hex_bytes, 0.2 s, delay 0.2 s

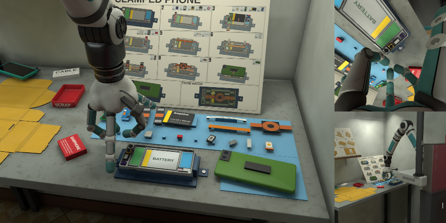R -124 435 542, 0 100 0, -95 0 32, 16, tips 0 -16 133, 113 -36 129, 10 13 133, -9 13 133, -113 -37 129. Base. Camera 485, -2 57 82, 100 4 0

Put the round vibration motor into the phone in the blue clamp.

7CB84C80E7FD7FEB36E5C800800800800800800800800800800800800800800800800800800
